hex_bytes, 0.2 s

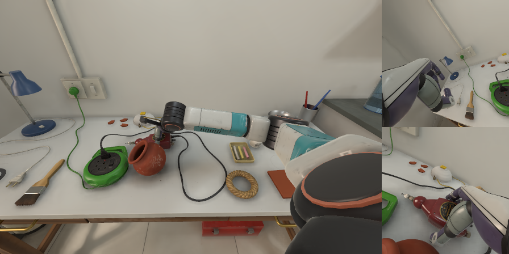R -145 412 488, -36 93 -5, -11 1 99, 93, tips 15 -7 122, 21 102 119, 4 103 123, -12 106 119, -28 101 98. L -366 118 197, -21 91 37, 53 42 -74, 9, tips 17 -28 104, 18 -68 105, 6 -36 87, -8 -31 78, -18 -32 70. Camera 1201, 0 57 82, 100 0 0

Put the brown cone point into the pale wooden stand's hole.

832803785800800800000800800800800800800800800800800800800800800800800800800800800800E60800800800800800800800800800800800800800800800
